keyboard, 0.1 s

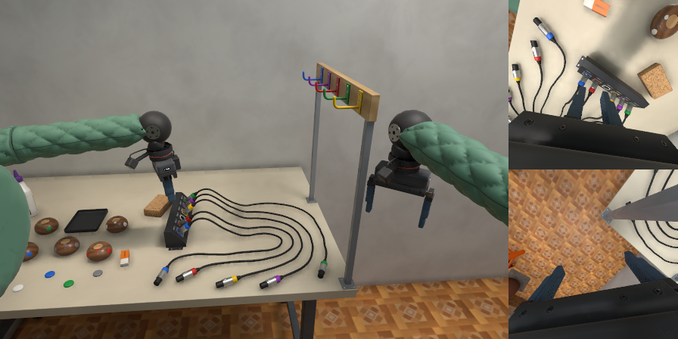R 329 442 680, 0 100 0, -82 0 57, 110. L -255 485 863, 7 100 2, -43 2 90, 28. Camera 644, -1 43 90, 100 1 0

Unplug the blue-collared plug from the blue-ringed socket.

L> d12 f9 s2 e6 l1
